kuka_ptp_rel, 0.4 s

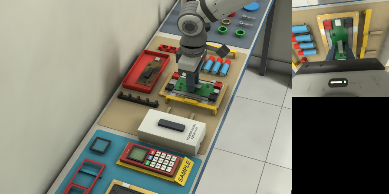R joints -4 31 95 0 54 9, 616 39 28, -1 0 -100, 8 100 0, 29. Torso joints 353. Camera 387 948 896, 28 -66 -70, -95 -32 -7

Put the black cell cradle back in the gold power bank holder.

PTP_REL {A1 -0.52, A2 0.30, A3 -3.11, A4 -0.01, A5 2.83, A6 0.53}
